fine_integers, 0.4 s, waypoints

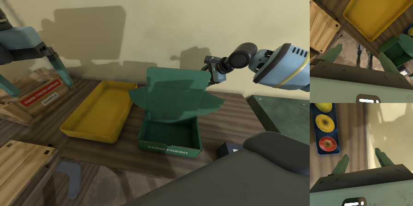R 569 -445 185, 58 9 -81, 79 -27 54, 79. L 501 172 342, 0 0 -100, 0 -100 0, 110. Base. Head -20 46. Camera 193 -28 504, 65 -24 -72, -34 -94 0
56905,-44475,18456,21568,16772,7834,7900,50075,17198,34189,31406,2,17,11000,0,0,0,-3522,7994

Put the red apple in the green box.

52012,-46220,16688,27698,15011,3868,7900,50073,17205,34166,31410,11,-1,11000,-16,21,-2,-3519,7993
